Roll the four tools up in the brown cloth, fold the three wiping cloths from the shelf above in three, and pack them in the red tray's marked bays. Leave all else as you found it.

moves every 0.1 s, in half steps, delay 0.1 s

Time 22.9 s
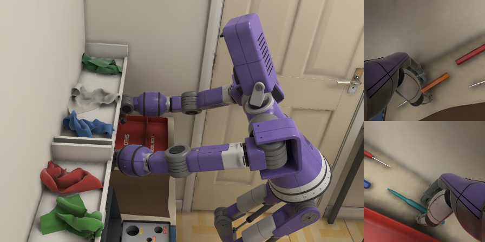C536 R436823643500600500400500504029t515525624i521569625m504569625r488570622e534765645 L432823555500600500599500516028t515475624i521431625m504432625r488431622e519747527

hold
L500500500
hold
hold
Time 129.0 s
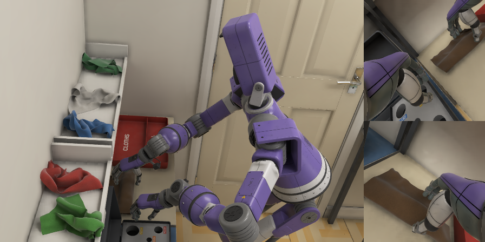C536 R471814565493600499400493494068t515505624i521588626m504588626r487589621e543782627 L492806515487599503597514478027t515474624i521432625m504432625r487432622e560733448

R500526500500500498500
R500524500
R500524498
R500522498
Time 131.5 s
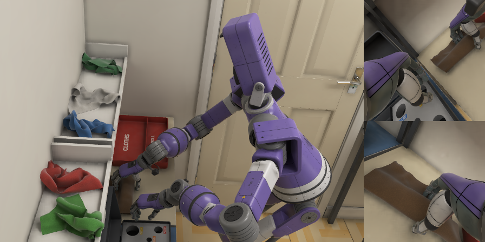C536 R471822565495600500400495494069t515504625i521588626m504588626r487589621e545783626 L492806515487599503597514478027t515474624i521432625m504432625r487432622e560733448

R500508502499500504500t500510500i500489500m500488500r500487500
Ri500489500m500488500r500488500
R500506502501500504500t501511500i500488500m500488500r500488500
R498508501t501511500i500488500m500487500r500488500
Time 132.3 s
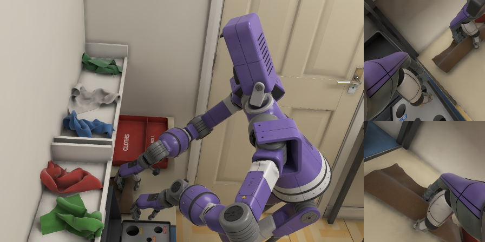C536 R471822564493600499400493494038t515510625i521564626m504563626r487563621e545784626 L492806515486599503597514478027t515474624i521432625m504432625r487432622e560733448

Rt501512498i500492497m501495497r500493500
R500508502t502522496i500487495m501491496r500492500
R500508502500502502500t502531495i499484494m501490496
hold
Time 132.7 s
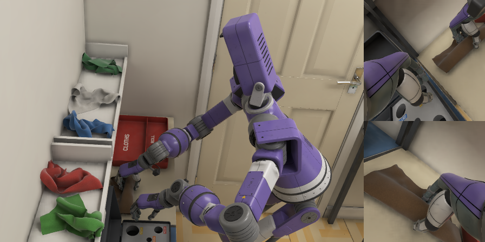C536 R470822565491600500401491494035t515510624i521560626m504560625r487557622e545784626 L492806515487599503597514478027t515474624i521432625m504432625r487432622e560733448

R500506500500500502500t501521496i499488496m500493498r500496500
Rt501519495i499487496m500493498r500495500
Rt501519495i499487496m500492498r500494500
R501508502502500500500i499486496m500492498r501495499
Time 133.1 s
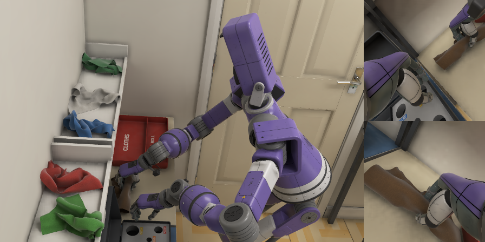C536 R470822564490599499401490494014t516525623i521554624m504554624r487553622e546784626 L492806515487599503597514478027t515474624i521432625m504432625r487432622e560733448

R501510502t500520495i500484495m500491497r501495499
Rt500521494i500483494m501490497
Rt500522494i499482494
Rt499520495i498484494m501490497r501495498
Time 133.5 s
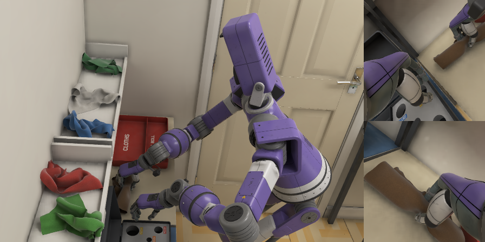C536 R470822564489599500401489494013t517525624i522554626m503552625r487550623e546784626 L492806515486599503597514478027t515474624i521432625m504432625r487432622e560733448

R504510501t499514498i500487496m500492498r501497498
Rt499513498
Rt498512498i501488496r500499499
R501510502t498511499i500490497m501495498
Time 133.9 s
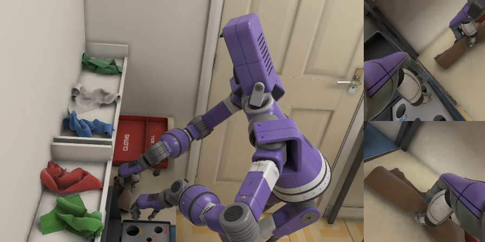C536 R470822564489599500401489494013t517523624i521553626m503550626r488547621e546784626 L492806515487599503597514478027t515474624i521432625m504432625r487432622e560733448

Rt498510499i499492497r500501500
Rt498510499
Rt499510499i499494498
Rt499510499m500497499
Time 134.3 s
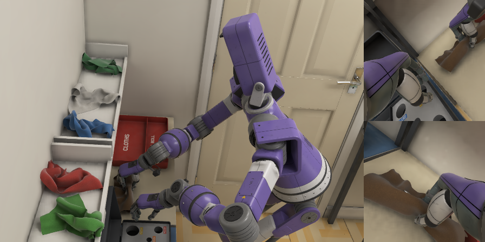C536 R470822564489599500401489494014t516520625i521550626m504549626r488548621e546784626 L492806515487599503597514478027t515474624i521432625m504432625r487432622e560733448

Rt499510499i500496499
hold
Rt499509499
hold
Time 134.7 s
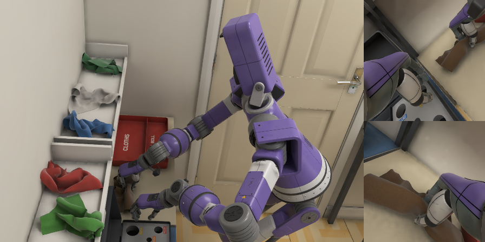C536 R470822564489599500401489494015t516520625i522550626m504549627r488549622e546784626 L492806515487599503597514478027t515474624i521432625m504432625r487432622e560733448

hold
R502502500500500500500
R506504501i499499500m500499499r500502500
R508502502t499511499i499507501m500506499r500507500
R510500502t499512499i499508500m500512500r500511500
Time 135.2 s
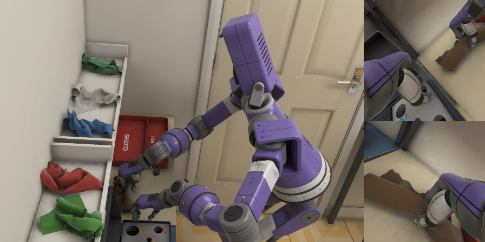C536 R470822564489599499401489495015t516520625i522550626m504549627r488550622e546784626 L492806515487599503597514478027t515474624i521432625m504432625r487432622e560733448

R508496502t499511499i500512500m500511499r500510500
R506490500t499509499i500507499m501507499
R504486499t500507499i500505498m500502499
R504486499t500506499i500500499
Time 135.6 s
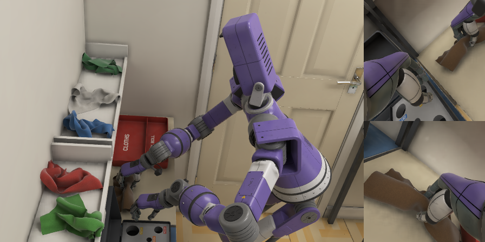C536 R472821565489599500401489494017t515531625i521562626m504562626r487561622e547785627 L492806515487599503597514478027t515474624i521432625m504432625r487432622e560733448

R502486500i500498500
R502486500500500498500m500499500
R502486500i500497500
R502488500t500502499
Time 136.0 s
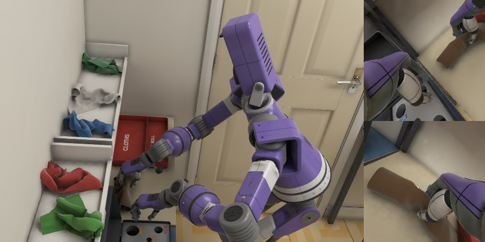C536 R473818565490599500401490494013t515534624i521563626m504562625r487562622e546784627 L492806515487599503597514478027t515474624i521432625m504432625r487432622e560733448

R500492500t500501500r500499499
R500494500i499498500
hold
Rt500501499
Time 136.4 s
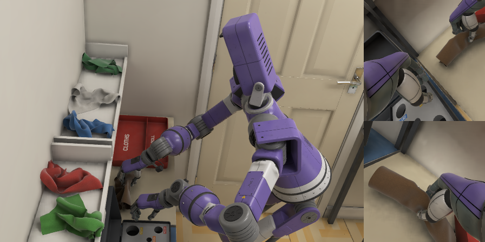C536 R473816565490600500401490494013t515533625i521561626m504562626r487562621e546784627 L492806515487599503597514478027t515474624i521432625m504432625r487432622e560733448

Rr500499500
hold
Ri501499499
Rt500501500
